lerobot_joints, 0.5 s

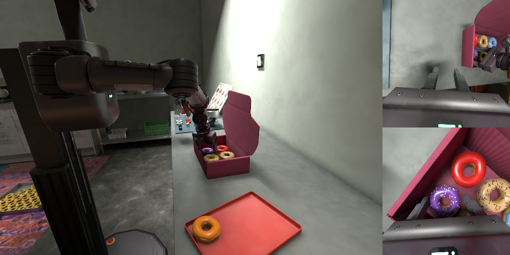R joints 86 2 -112 74 -54 -5 -62, 521 83 20, 19 19 -96, 70 -71 0, 80. L joints 104 84 -108 113 -59 12 -60, 472 309 168, 28 -40 -87, -7 -92 39, 35. Torso joints 734. Base. Camera 306 -732 431, 16 94 -31, 98 -19 -6
{"right_j1.pos": 85.6, "right_j2.pos": 2.5, "right_j3.pos": -111.9, "right_j4.pos": 73.8, "right_j5.pos": -53.7, "right_j6.pos": -5.4, "right_j7.pos": -62.3, "right_grip.pos": 73, "left_j1.pos": 103.8, "left_j2.pos": 84.2, "left_j3.pos": -107.5, "left_j4.pos": 112.5, "left_j5.pos": -59.5, "left_j6.pos": 12.2, "left_j7.pos": -59.9, "left_grip.pos": 32, "t1.pos": 733.8, "forward.pos": 0.0, "left.pos": 0.0, "turn_left.pos": 0.0}

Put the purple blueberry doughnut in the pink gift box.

{"right_j1.pos": 89.6, "right_j2.pos": 5.7, "right_j3.pos": -109.0, "right_j4.pos": 80.5, "right_j5.pos": -57.6, "right_j6.pos": -5.1, "right_j7.pos": -59.4, "right_grip.pos": 73, "left_j1.pos": 103.9, "left_j2.pos": 84.3, "left_j3.pos": -107.5, "left_j4.pos": 112.6, "left_j5.pos": -59.5, "left_j6.pos": 12.2, "left_j7.pos": -59.9, "left_grip.pos": 32, "t1.pos": 733.8, "forward.pos": 0.0, "left.pos": 0.0, "turn_left.pos": 0.0}
